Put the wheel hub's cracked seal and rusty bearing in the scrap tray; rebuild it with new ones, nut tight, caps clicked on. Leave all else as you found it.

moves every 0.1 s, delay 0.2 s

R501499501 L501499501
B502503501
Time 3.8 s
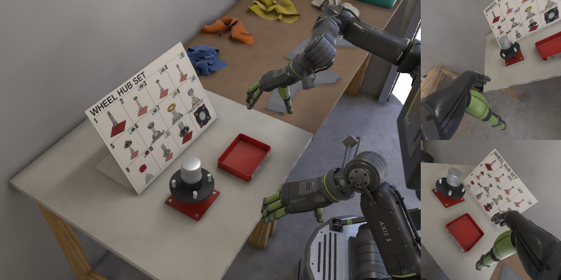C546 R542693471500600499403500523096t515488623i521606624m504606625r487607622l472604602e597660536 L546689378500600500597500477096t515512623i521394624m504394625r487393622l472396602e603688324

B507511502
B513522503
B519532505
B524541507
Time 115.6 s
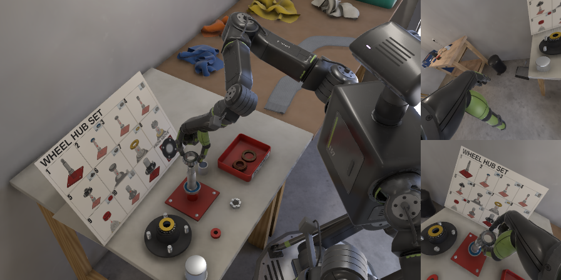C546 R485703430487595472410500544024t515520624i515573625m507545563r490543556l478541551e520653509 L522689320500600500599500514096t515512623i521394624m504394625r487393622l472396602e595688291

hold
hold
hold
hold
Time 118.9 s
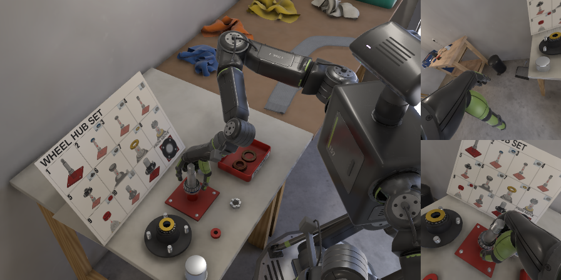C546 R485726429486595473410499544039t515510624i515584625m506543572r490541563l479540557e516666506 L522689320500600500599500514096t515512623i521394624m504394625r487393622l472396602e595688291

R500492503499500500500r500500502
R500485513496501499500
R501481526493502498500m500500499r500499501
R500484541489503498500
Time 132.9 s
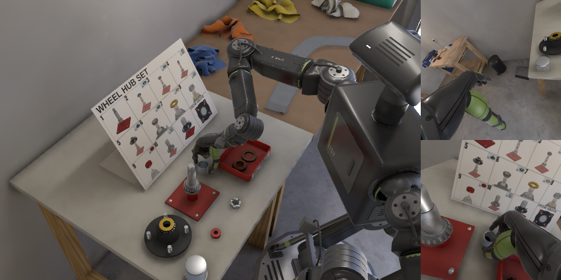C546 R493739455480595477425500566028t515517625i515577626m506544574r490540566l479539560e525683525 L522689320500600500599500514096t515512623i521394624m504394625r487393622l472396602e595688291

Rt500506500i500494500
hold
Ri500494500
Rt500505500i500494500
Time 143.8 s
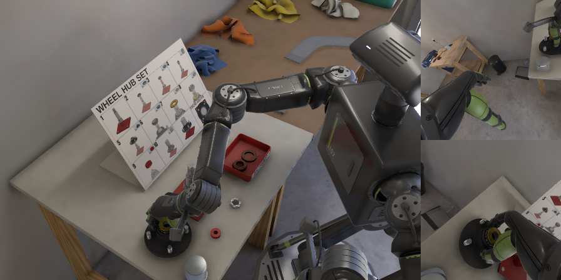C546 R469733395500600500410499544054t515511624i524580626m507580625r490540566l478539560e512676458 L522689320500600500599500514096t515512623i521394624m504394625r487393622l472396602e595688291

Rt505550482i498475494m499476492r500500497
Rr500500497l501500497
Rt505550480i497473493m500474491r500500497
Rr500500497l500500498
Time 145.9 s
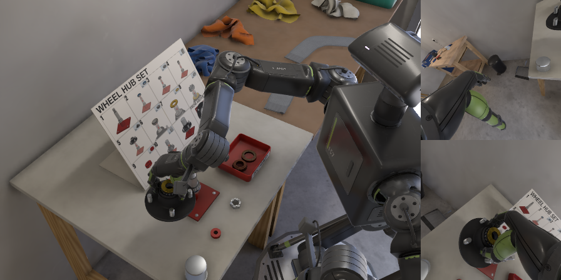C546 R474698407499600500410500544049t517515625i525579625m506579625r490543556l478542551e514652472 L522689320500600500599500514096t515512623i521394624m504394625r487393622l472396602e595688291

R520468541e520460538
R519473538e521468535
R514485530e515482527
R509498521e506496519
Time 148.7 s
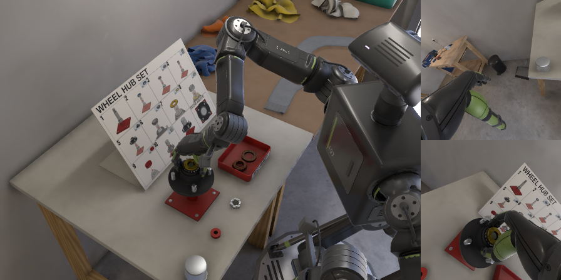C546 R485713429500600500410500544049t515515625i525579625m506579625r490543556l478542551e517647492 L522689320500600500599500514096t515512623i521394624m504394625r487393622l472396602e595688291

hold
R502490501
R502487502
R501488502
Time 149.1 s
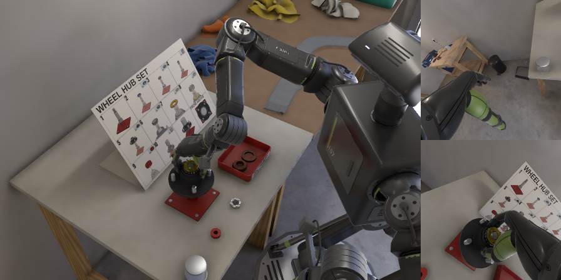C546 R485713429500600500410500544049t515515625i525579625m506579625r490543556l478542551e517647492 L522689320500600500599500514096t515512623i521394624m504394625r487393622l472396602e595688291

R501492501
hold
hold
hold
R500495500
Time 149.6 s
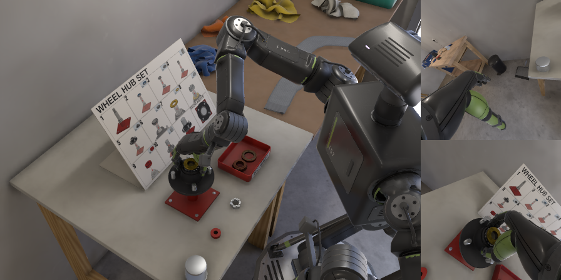C546 R485711429500600500410500544049t515515625i525579625m506579625r490543556l478542551e518646493 L522689320500600500599500514096t515512623i521394624m504394625r487393622l472396602e595688291

R500496500
R500498501t506550480i496472493
R501499501
R501499501
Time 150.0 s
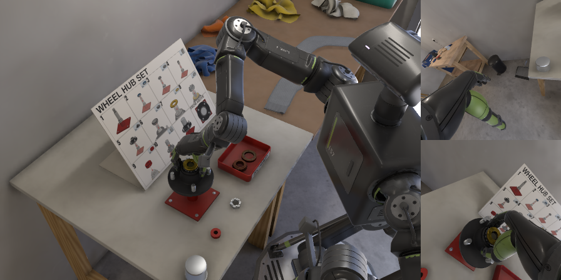C546 R484712429500600500410500544049t515515625i525579625m506579625r490543556l478542551e517646492 L522689320500600500599500514096t515512623i521394624m504394625r487393622l472396602e595688291

hold
hold
R502494501
hold
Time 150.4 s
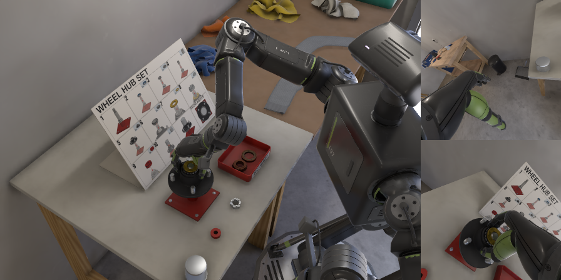C546 R484714429500600500410500544049t516515625i524579625m506579625r490543556l478542551e517647492 L522689320500600500599500514096t515512623i521394624m504394625r487393622l472396602e595688291

R501495501
R501499502
R502504503
R502505502
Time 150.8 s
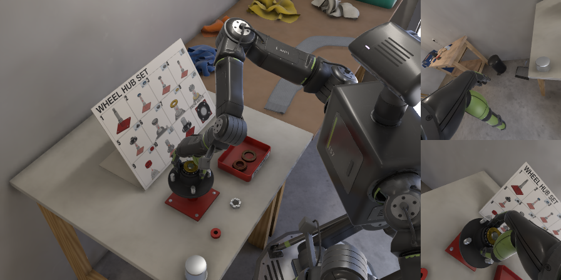C546 R484714429500600500410500544049t517515625i524579625m506579625r490543556l478542551e517647492 L522689320500600500599500514096t515512623i521394624m504394625r487393622l472396602e595688291

R502504501
R501504501
R501503501
R501502502t503550480
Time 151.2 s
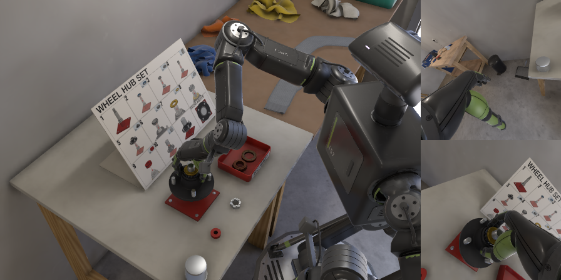C546 R485718429500600500410500544049t517515625i524579625m506578625r490543556l478542551e516649492 L522689320500600500599500514096t515512623i521394624m504394625r487393622l472396602e595688291

R501502502
hold
hold
R501496502
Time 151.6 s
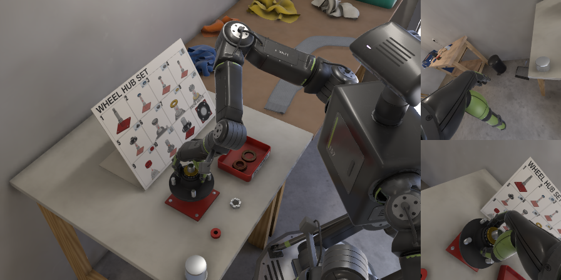C546 R485718429500600499410501544049t516515625i524579625m506579625r490543556l478542551e516650492 L522689320500600500599500514096t515512623i521394624m504394625r487393622l472396602e595689291

R502490502
R502490501
R502490501
R502492501
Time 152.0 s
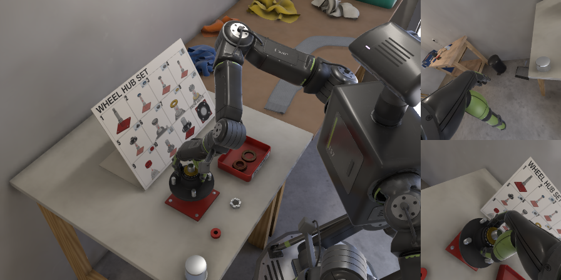C546 R485718429501600500410501544049t516515625i524579625m506579625r490543556l478542551e516649492 L522689320500600500599500514096t515512623i521394624m504394625r487393622l472396602e595689291

R502494501
R501498501
R501500501
R501499501
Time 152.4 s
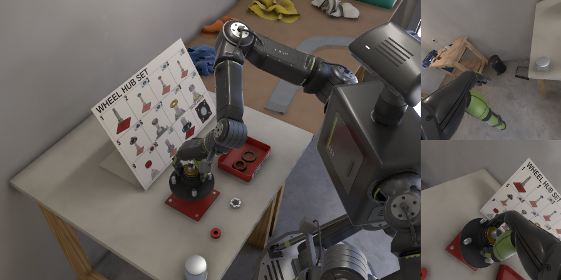C546 R485718429500600500410500544049t516515625i524579625m506579625r490543556l478542551e516649492 L522689320500600500599500514096t515512623i521394624m504394625r487393622l472396602e595688291

hold
hold
R501496501
R501498501
R501498501
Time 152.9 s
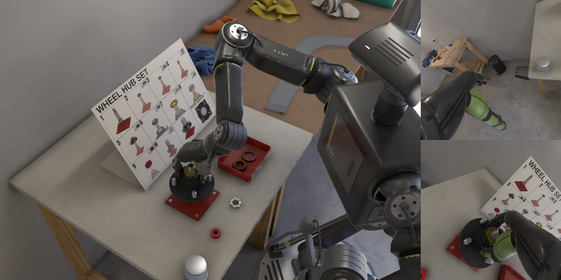C546 R485719429500600500410500544049t516515625i524579625m506579625r490543556l478542551e516650492 L522689320500600500599500514096t515512623i521394624m504394625r487393622l472396602e595688291

hold
Rt502550480i497473493
hold
R501500502t501539488i498479496m500480494
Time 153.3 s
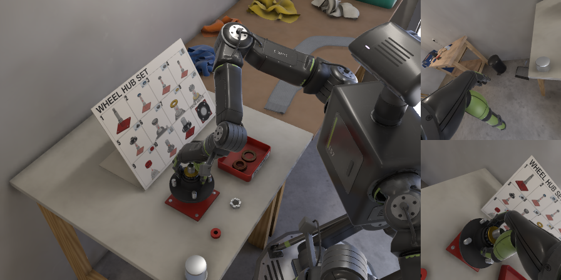C546 R485720429500600500410500544049t516515625i524579625m506579625r490543556l478542551e516650492 L522689320500600500599500514096t515512623i521394624m504394625r487393622l472396602e595688291

Rt501514498i499493499m500493498
R502499502t502499500i500501500m500501500
Rt501497500i499503500m500503500
Rt501496500i499505500m500504500
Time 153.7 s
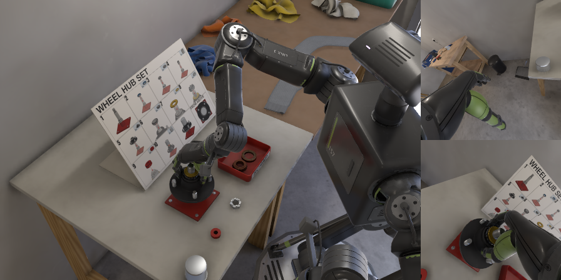C546 R485720429500600500410500544051t515514625i524580625m506579625r490543556l478542551e516650492 L522689320500600500599500514096t515512623i521394624m504394625r487393622l472396602e595688291

Rt500484499i499516500m500515500r500498504l501498503
Rt500488499i500514500m500512500r500499504l500499503
Rt499494500i500505500m500505500r500498507l501498505
R500498501t500502500i500496499l500499503
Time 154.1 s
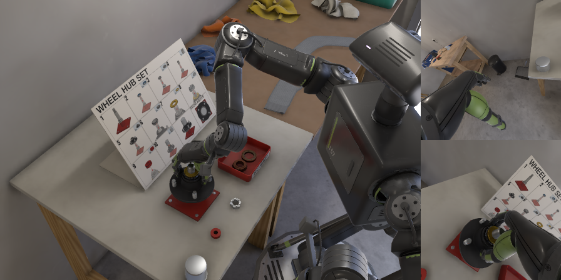C546 R485720429500600500410500544072t516503624i523592626m506590626r490542558l478541553e516650492 L522689320500600500599500514096t515512623i521394624m504394625r487393622l472396602e595689291

R501489501i500495500m500497500r500500504
R501478501t500502500r500500502l500500502
R501468501r500500502
R501461501
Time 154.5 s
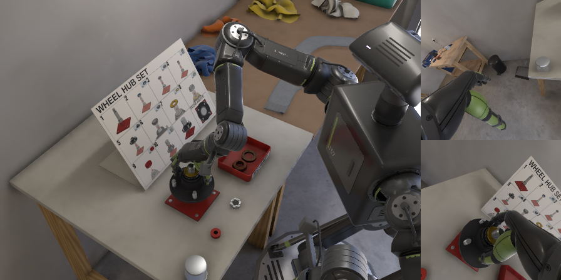C546 R485717429500600500410500544073t515503624i523591625m506591626r490541564l478539556e516648492 L522689320500600500599500514096t515512623i521394624m504394625r487393622l472396602e595689291

R501460502r500500502l501500502
R502463502t500507500i500495500m500494500e510481501
R507474500500501500500t500513500i500489500m500488500
R515488498500503500500t500512500i500489500m500488500
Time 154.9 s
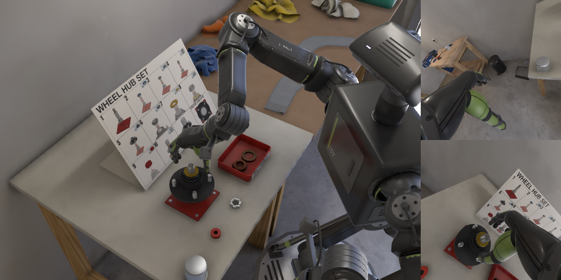C546 R485701429500600500410500544072t515503624i523590626m506590626r490541566l479539559e520641494 L522689320500600500599500514096t515512623i521394624m504394625r487393622l472396602e595689291

R525505497500505500500t500505500i500499500m500498499r500500499
R533517496500507500500t501521497i499491499m500491498r500500497l500500498e501493484
R537525495500508500500t500504499i500496499m500496499r500500499l500499500e502490478
R538527495500509500500t501517497i499487498m500488498r500500498l500500498e500495475
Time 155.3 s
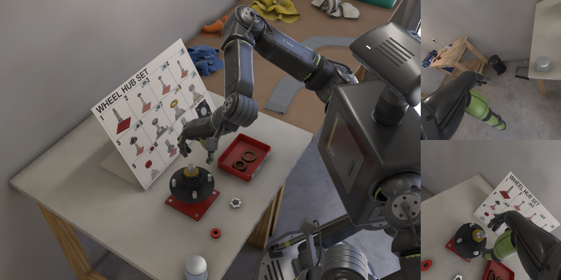C546 R493699428500600500413500549051t515515624i523581626m506580625r490541566l479539559e521637490 L522689320500600500599500514096t515512623i521394624m504394625r487393622l472396602e595689291

R537528495500509500500t499491501i501502500m500503501r500500502l500500501
R535529496500508500500
R530531497500507500500i501506501
R524533497500505500500
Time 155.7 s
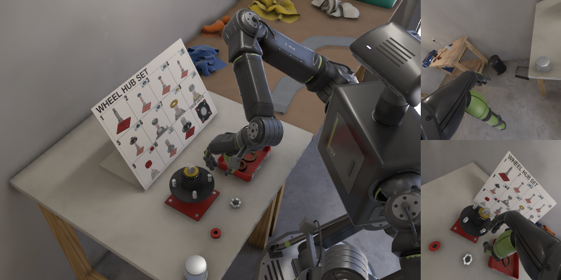C546 R509711424500600500420500560034t515524623i523573625m506573624r490540565l479539559e520638479 L522689320500600500599500514096t515512623i521394624m504394625r487393622l472396602e595689291

R514535498500503500500
R505536500
R501532501
R500525501e492521494
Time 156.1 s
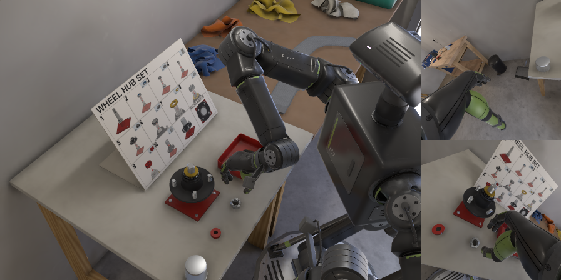C546 R518727423500600500425499566046t515517624i524577625m506577625r490541566l479539559e516646470 L522689320500600500599500514096t515512623i521394624m504394625r487393622l472396602e595689291

R501514501e495515497
hold
hold
hold
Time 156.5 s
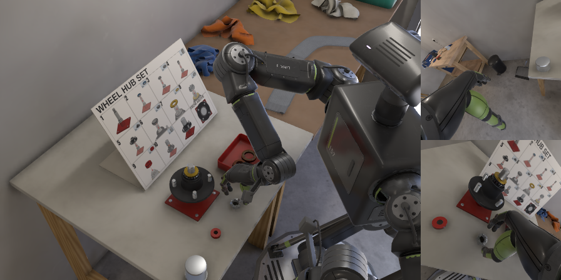C546 R518736423500600500425500566046t515517624i524577625m506577625r490541566l479539559e514652468 L522689320500600500599500514096t515512623i521394624m504394625r487393622l472396602e595689291

R500503501500505500500
R500507500500511500500
R500509500500513500500
R500509500500512500500
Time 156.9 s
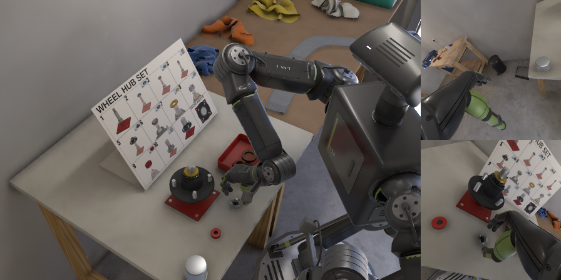C546 R518737423500600500428500570046t515517624i524577625m506577625r490541566l479539559e514653467 L522689320500600500599500514096t515512623i521394624m504394625r487393622l472396602e595689291

R501510500500508500500
R501509501
R501505502
R501501501
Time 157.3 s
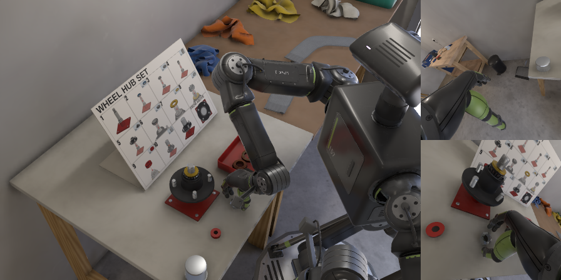C546 R518742423500600501439500580046t515517624i524577625m506577625r490541566l479539559e513657464 L522689320500600500599500514096t515512623i521394624m504394625r487393622l472396602e595689291

hold
Rt500505500i500495500m500495500
hold
Rt500505500i500495500m500495500
Rt500504500i500495500m500495500
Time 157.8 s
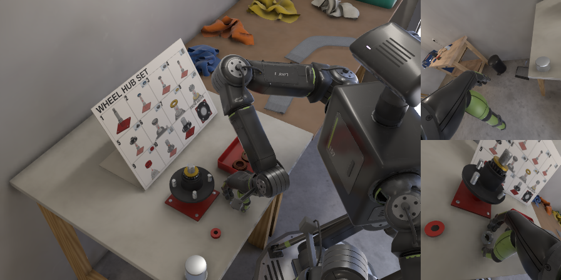C546 R518743423500600501439500579039t515520624i524574625m506574625r490541566l479539559e513658464 L522689320500600500599500514096t515512623i521394624m504394625r487393622l472396602e595689291

Ri500495500m500495500
Rt500503500i500495500m500495500
Rt500503500i500495500m500495500
Rt500504500i500499500m500495500
